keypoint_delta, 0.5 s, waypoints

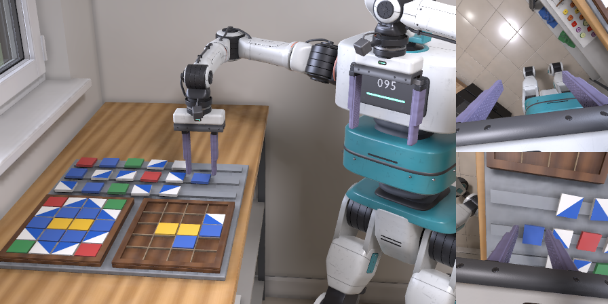R -86 728 1504, 0 100 0, -99 0 14, 57. L 315 504 1214, 0 100 0, -73 0 68, 128. Base. Camera 787, -1 41 91, 100 2 0

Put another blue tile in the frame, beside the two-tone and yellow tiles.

R497507516501501500501501501 L500500500500500499500500499 B500500500
